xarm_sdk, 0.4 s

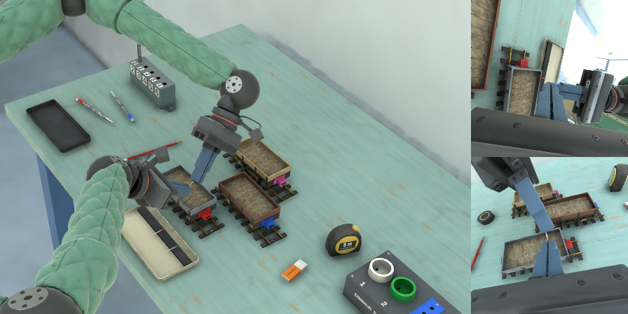R 705 292 100, 62 53 -57, 65 -76 0, 1. L 733 313 124, -34 -64 -68, -54 -46 71, 2. Camera 864 -788 1144, -4 75 -66, 99 9 5
right.set_servo_cartesian([705.0, 291.7, 100.5, 179.8, -55.2, 40.8])
right.set_gripper_position(6)
left.set_servo_cartesian([732.9, 313.1, 124.1, 134.1, -10.7, -38.3])
left.set_gripper_position(12)

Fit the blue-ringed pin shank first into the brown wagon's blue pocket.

right.set_servo_cartesian([705.1, 291.2, 100.6, 179.8, -55.1, 40.8])
right.set_gripper_position(106)
left.set_servo_cartesian([732.9, 312.7, 124.0, 134.1, -10.7, -38.3])
left.set_gripper_position(1)
